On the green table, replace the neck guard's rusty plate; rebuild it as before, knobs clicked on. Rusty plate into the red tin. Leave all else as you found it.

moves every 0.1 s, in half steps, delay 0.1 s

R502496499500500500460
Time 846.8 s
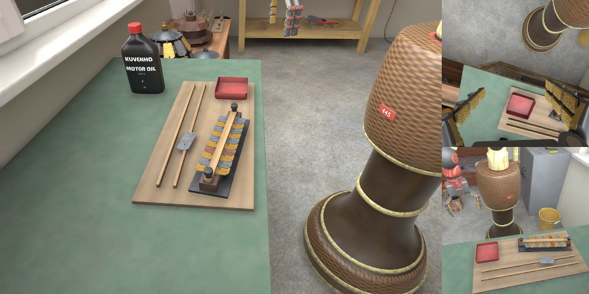C541 R549572490500600500526500404132e610426454

R497496490500498500460
R490496478500496500460
R475496455500490500500
R461496432500484500500
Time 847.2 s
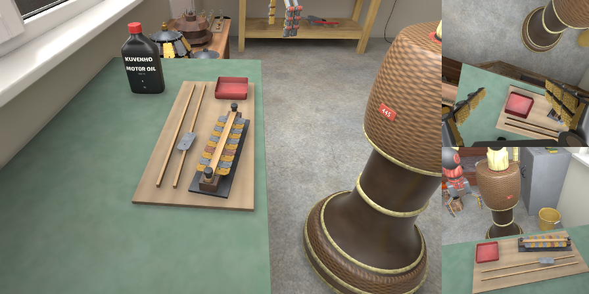C541 R547572488500600500528500404132e609426453

R447498415500478500460
R443498406501476502460
R440496404499476502460
R441496406499478502460
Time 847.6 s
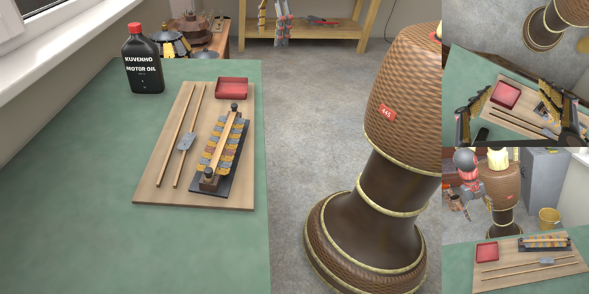C541 R536572470500600501542501409104e604426446

R441496406498478501460
R442498404498476501460
R440496404498476501460
R440498404498476501461
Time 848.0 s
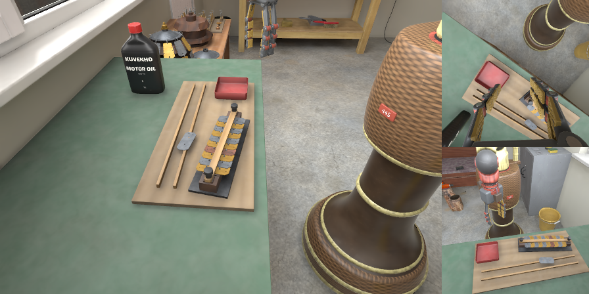C541 R524572451500600501556500417067e598428438

R443496408498476501500
R447496413499478502500
R457502427499482502500
R466512443499486502500
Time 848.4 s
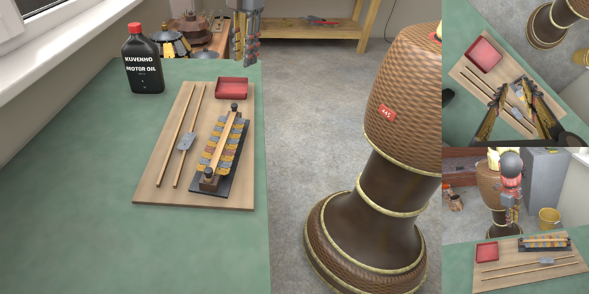C541 R512572433500600501568500427033e591432430

R480520464498492501500
R489522482498496501500
R499516496
R502506499
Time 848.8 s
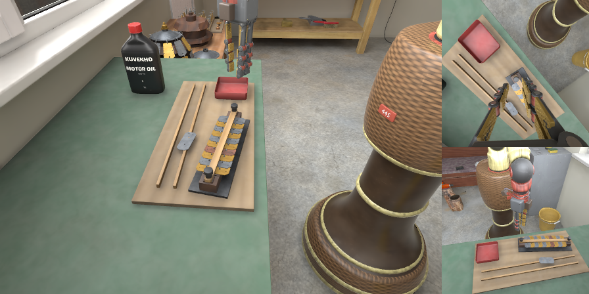C541 R508577426500600500572500431033e586437426

hold
hold
hold
hold
hold
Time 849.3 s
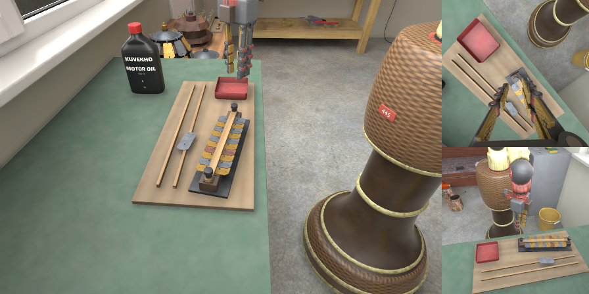C541 R508577426500600500572500431033e586437426

hold
hold
R504494501
R504492501
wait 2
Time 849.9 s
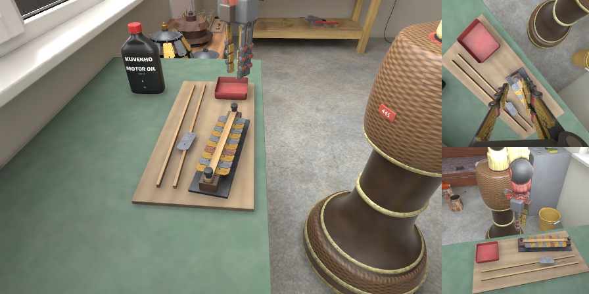C541 R509577426500600500572500431033e586436426

hold
R497510490
R491526484
R491554482
R492572488
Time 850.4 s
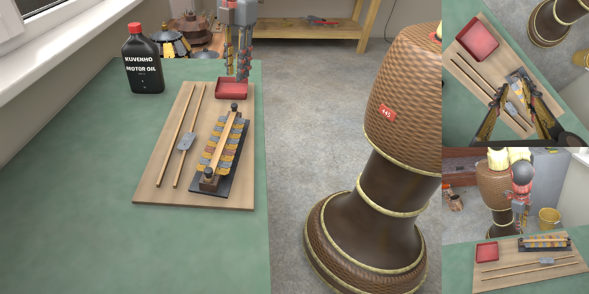C541 R508579425500600500572500431033e584438425

R498582492
R501576498
R504556501
R504534501
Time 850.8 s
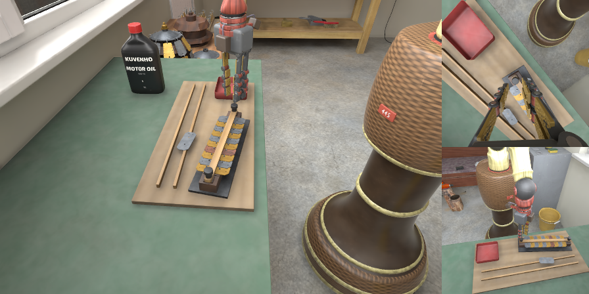C541 R506595423501600500572499431033e576447424

R502512499
hold
hold
hold
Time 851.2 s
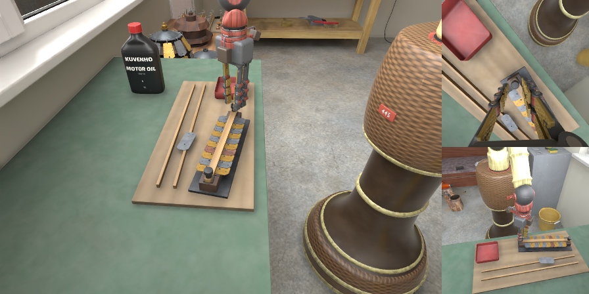C541 R507600423500600500572500431033e574450424

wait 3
R502512501
R502526501
R502532501
R500524500
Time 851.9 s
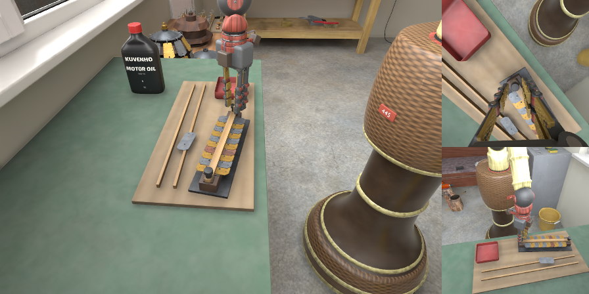C541 R507604423500600500572500431033e573452424

R502514499
R504508501501502502467
hold
R502508501502500499500
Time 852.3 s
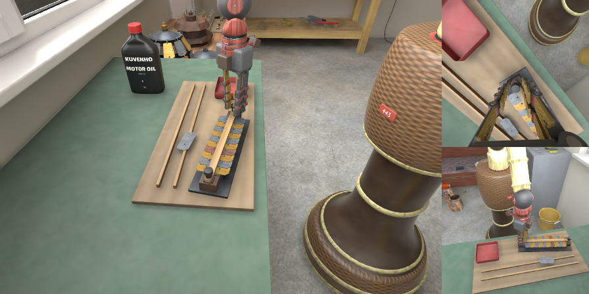C541 R506605423499600499572500430033e572454424

hold
hold
hold
R502508501
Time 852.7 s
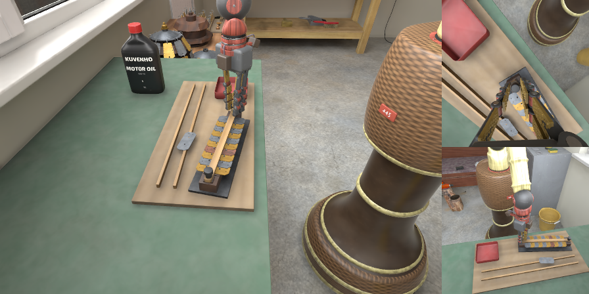C541 R506605423500600499572499431022e572454425

hold
hold
hold
hold
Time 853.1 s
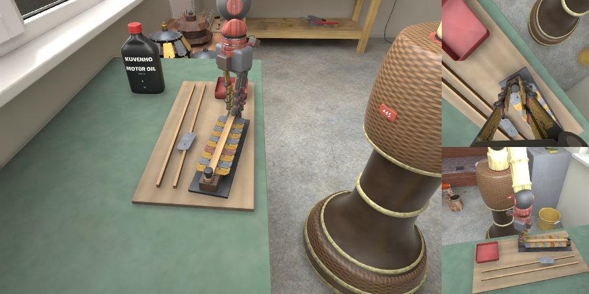C541 R506605423500600499572500431019e572454424

hold
hold
hold
R504504501
R504500501502500499500
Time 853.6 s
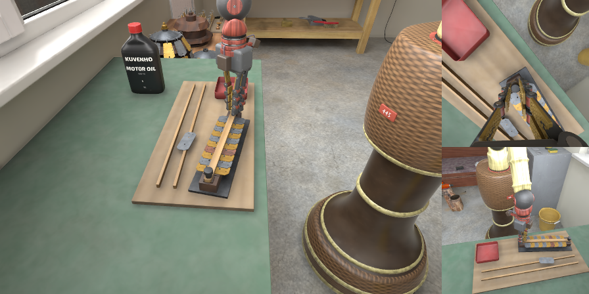C541 R506605423500600499572500431018e572454424

R504498501505500496500
R502496501508500492500
R502496499512500490500
R502494499510500491500
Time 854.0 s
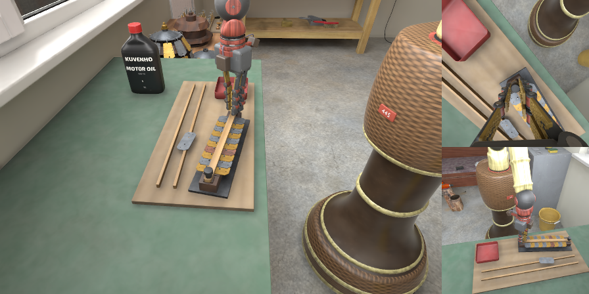C541 R506605423502600502572500431018e571455423

R504492499507500494500
R502492501503500497500
R502492501
hold
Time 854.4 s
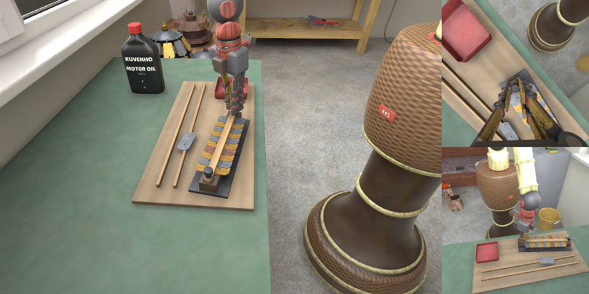C541 R506605423507599507572500431018e570456421

hold
hold
R504482501
R505472505
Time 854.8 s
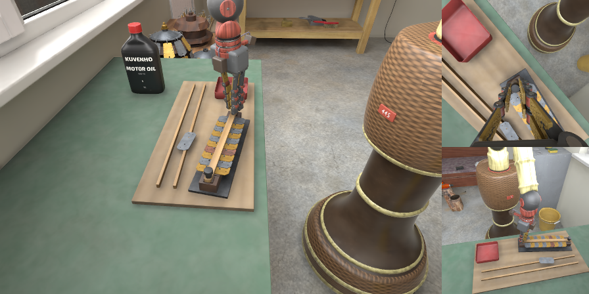C541 R506604423507599507572500431018e570456421

R506470523497500503500
R512486544495500505500
R518506564492500508500
R520526571492500508500
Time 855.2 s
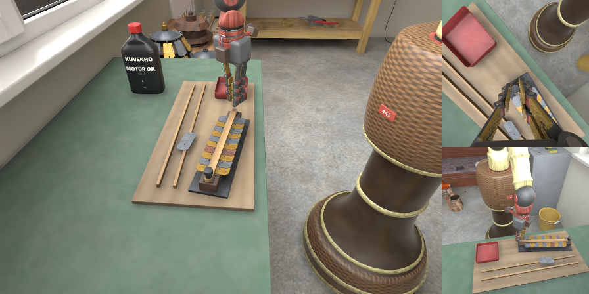C541 R508600428505600505572500431018e573452424

R517548562494500508500
R512562542495500505500
R508562521
R504550505
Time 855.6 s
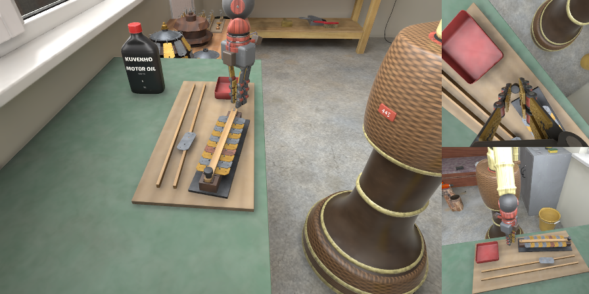C541 R510611440501600500572499431018e572455433

R504530499501500502500
R504516499501500502515
hold
hold
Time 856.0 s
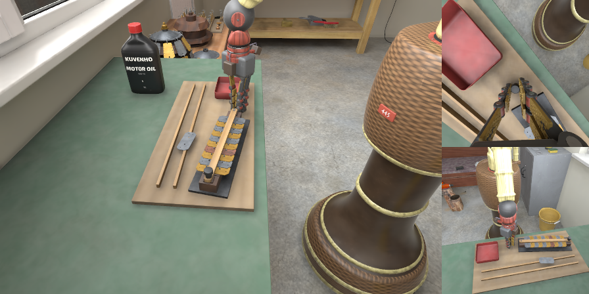C541 R510617440500600500572500431018e569461434

hold
hold
hold
hold
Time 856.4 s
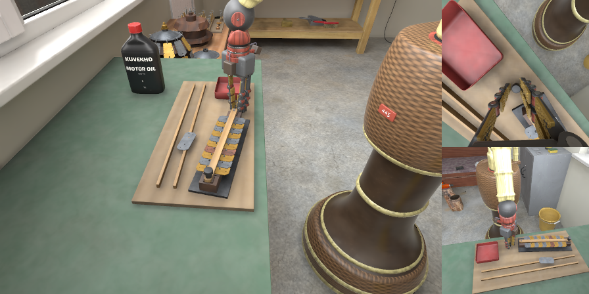C541 R510617440500600500572500431031e569461434

hold
R503486497
R503464497
R501430496
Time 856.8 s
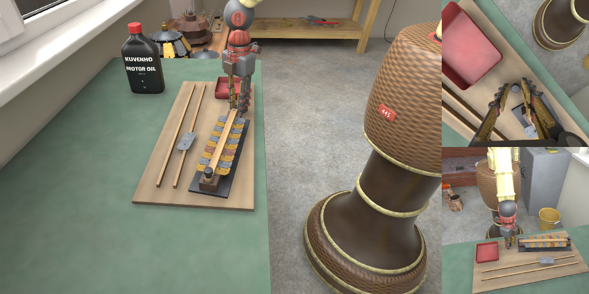C541 R510616440500600500572500431033e569460434

R501408489500496500500
R495410468500488500500
R488430443500480500500
R481462416499472498500
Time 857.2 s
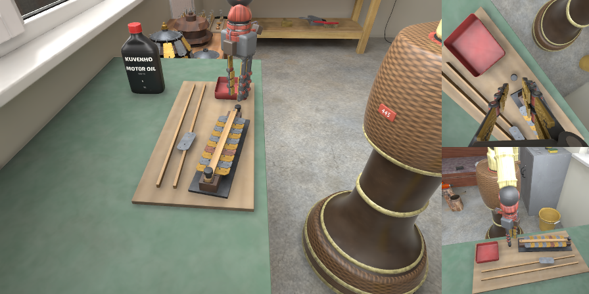C541 R509598434499600500577501436033e577448430

R475484401499466498500
R475496393499462498500
R475494393500462500500
R479494394498462501500
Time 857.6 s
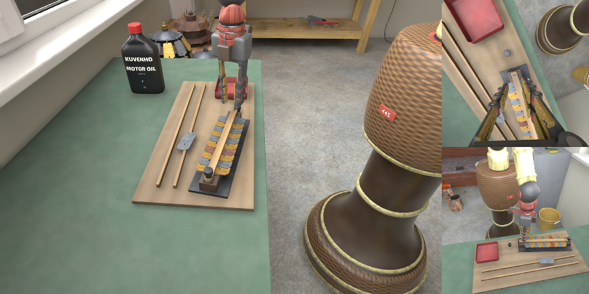C541 R504597416500600500589500454033e575449422

R477496394499462502500
R475498395498462501500
R475498393498462501500
R473496393498462501500
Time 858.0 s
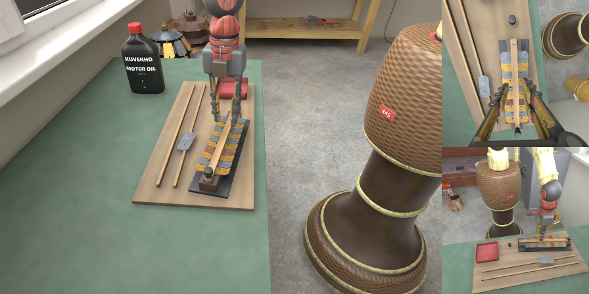C541 R499597395500600501598500480033e573453410

R475496395498462501500
R475496395498462501500
R476496397498462501500
R478498406498466501500
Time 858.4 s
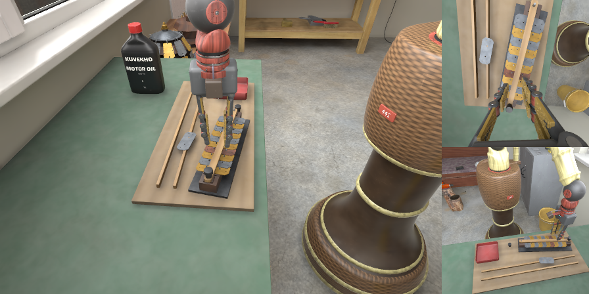C541 R494597372501600501600499506033e571458398

R480498420499470502500
R486500442499478502500
R491502461498484501500
R495506483
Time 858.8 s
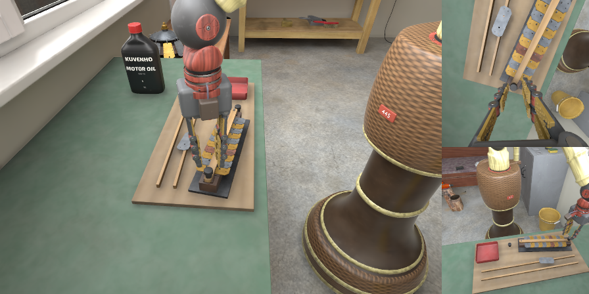C541 R491597357500600501597500525033e570464389

R499510496
R501504502
hold
hold
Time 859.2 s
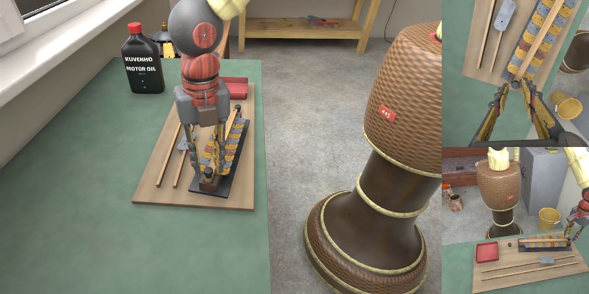C541 R490599355500600500596500527033e569467388

hold
hold
R501498504
hold
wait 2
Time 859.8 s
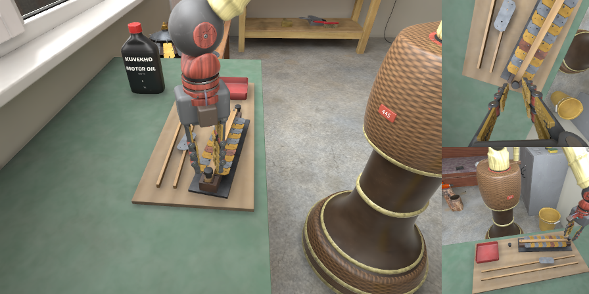C541 R490599355500600500596500527033e569467388

R503512503
R504528505
R504534505
R501524502
R501512502
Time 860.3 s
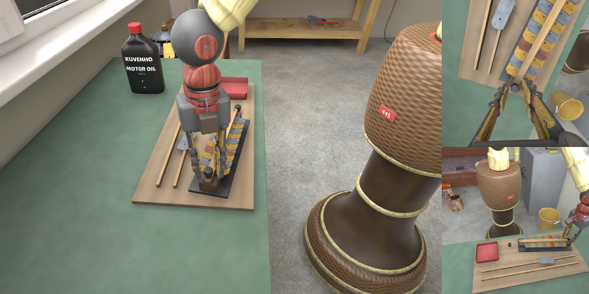C541 R490604356500600500596500527033e567470388

hold
R503502503498498501467
hold
hold
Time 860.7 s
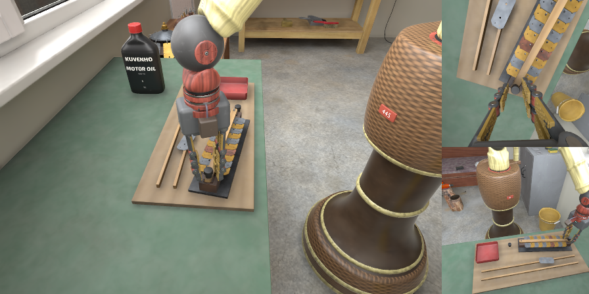C541 R490605356500600500596500528033e567471388

hold
hold
hold
R501502502
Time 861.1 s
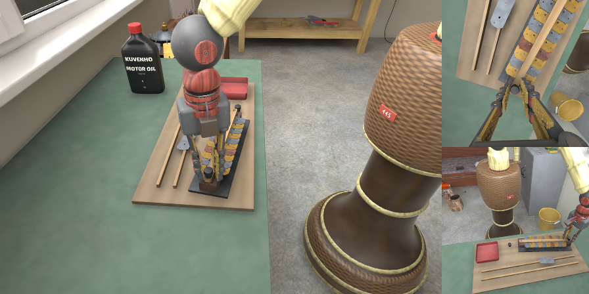C541 R490605356501600500596499528022e567471388

hold
hold
hold
hold
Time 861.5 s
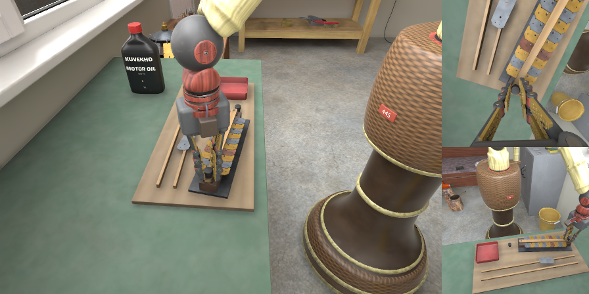C541 R490605356500600500596500528018e567471388

hold
hold
hold
hold
R503500503498500501500
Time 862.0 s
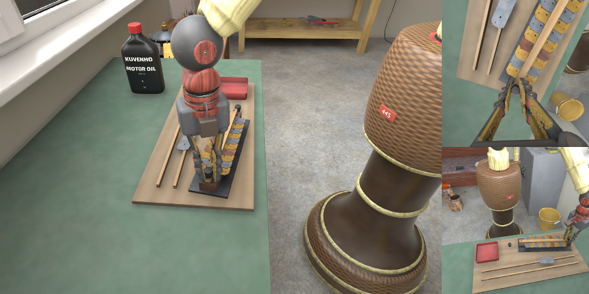C541 R490605356500600500596500528018e567471388

R503498503496500499500
R503498503491500498500
R503496503487502497500
R504494505485502498500
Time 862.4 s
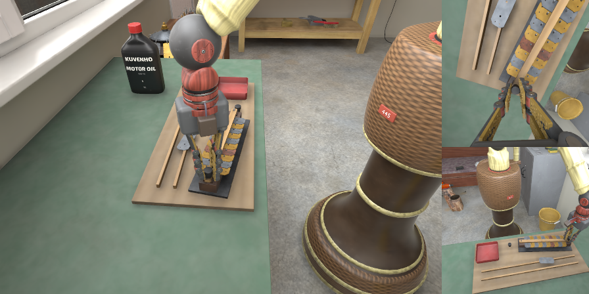C541 R490605356501600497596500528018e566471388

R501494504489500497500
R501492504
hold
R503492503498500501500
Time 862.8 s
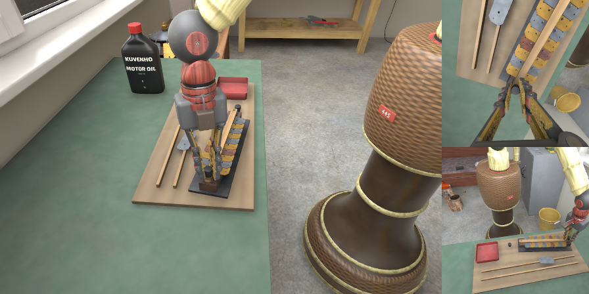C541 R490605356503599490596500528018e566470391

hold
hold
hold
R501482504
R502472508
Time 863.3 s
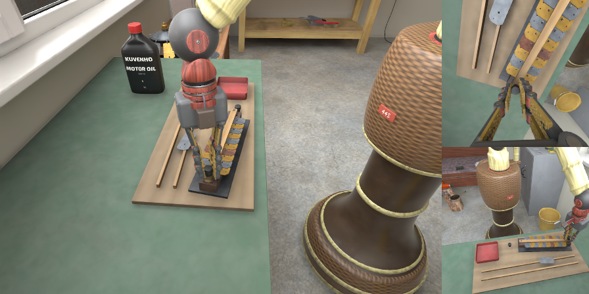C541 R490604356503599490596500528018e566470392

R503472524
R503484549502500501500
R503494578
R500494599504500501500
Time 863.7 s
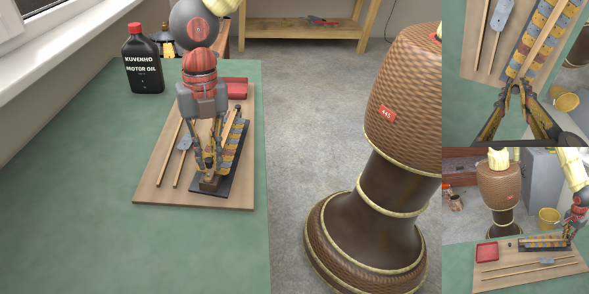C541 R490601361503599490596500528018e567466394

R504498611
R504496611504500501500
R506498610504500501500
R504496611504500501500
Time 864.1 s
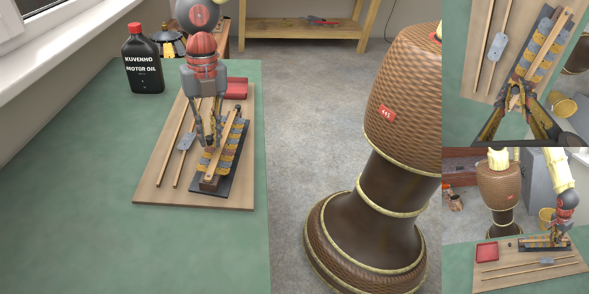C541 R490600381502600492596500528018e567462405

R504496613506500500500
R504496611
R504496611504500501500
R504500611505500503500
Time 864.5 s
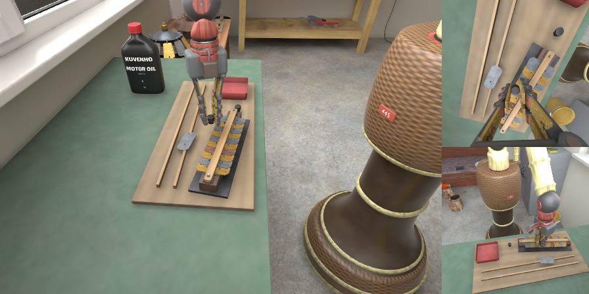C541 R490600404502600495596500528018e567460416

R503510609507500502500
R504524605
R503546593504500501500
R502562576
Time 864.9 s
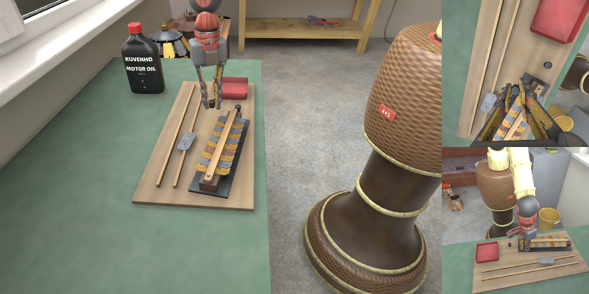C541 R490603426501600498596500528018e566461427

R504562551504500501500
R504550528
R503530510
R504514501501500502511
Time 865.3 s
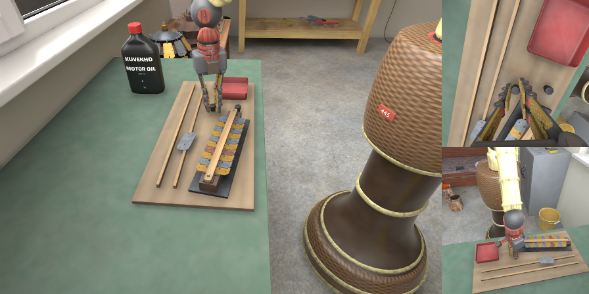C541 R490615438501600499596499528018e562470433

R504504499
hold
hold
hold
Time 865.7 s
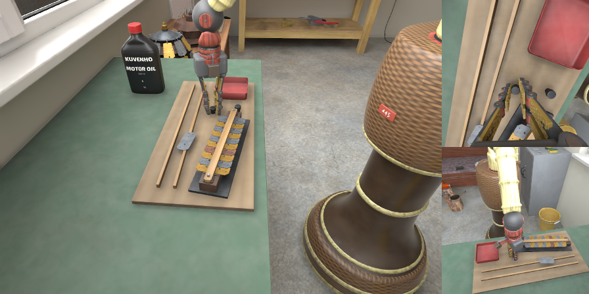C541 R490617439500600500596500527018e562471433

hold
hold
hold
hold
